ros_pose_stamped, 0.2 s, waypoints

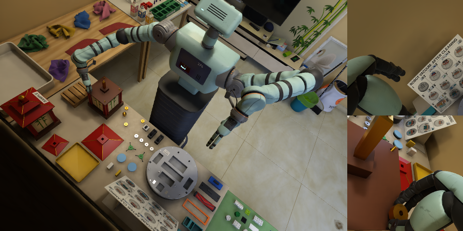R 371 -473 195, -1 0 -100, 52 85 -1, 18, tips 13 23 104, 20 53 105, 5 54 105. L 364 292 641, 1 0 -100, -100 -1 -1, 81, tips 13 10 103, 18 -89 104, 3 -90 105. Base. Camera 816 234 1320, -51 -15 -85, -59 78 22
right_pose: {position: {x: 0.3708, y: -0.4729, z: 0.1953}, orientation: {x: -0.272, y: -0.962, z: 0.003, w: 0.002}}
right_gripper: {position: 0.0178}
right_thumb: {thumb_x: 0.0126, thumb_y: 0.0228, thumb_z: 0.1041}
right_index: {index_x: 0.0202, index_y: 0.0525, index_z: 0.1053}
right_middle: {middle_x: 0.0049, middle_y: 0.0538, middle_z: 0.1051}
left_pose: {position: {x: 0.3640, y: 0.2921, z: 0.6406}, orientation: {x: -0.709, y: 0.705, z: -0.003, w: 0.002}}
left_gripper: {position: 0.0806}
left_thumb: {thumb_x: 0.0127, thumb_y: 0.0104, thumb_z: 0.1033}
left_index: {index_x: 0.0178, index_y: -0.0890, index_z: 0.1043}
left_middle: {middle_x: 0.0035, middle_y: -0.0895, middle_z: 0.1052}
base: {forward: 0.0000, left: 0.0000, turn_left: 0.000}

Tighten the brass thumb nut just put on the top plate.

right_pose: {position: {x: 0.3713, y: -0.4729, z: 0.1948}, orientation: {x: -0.489, y: -0.872, z: -0.002, w: 0.000}}
right_gripper: {position: 0.0028}
right_thumb: {thumb_x: 0.0143, thumb_y: 0.0364, thumb_z: 0.1011}
right_index: {index_x: 0.0186, index_y: 0.0455, index_z: 0.1033}
right_middle: {middle_x: 0.0046, middle_y: 0.0480, middle_z: 0.1028}
left_pose: {position: {x: 0.3643, y: 0.2923, z: 0.6405}, orientation: {x: -0.709, y: 0.705, z: -0.003, w: 0.002}}
base: {forward: 0.0000, left: -0.0001, turn_left: 0.000}
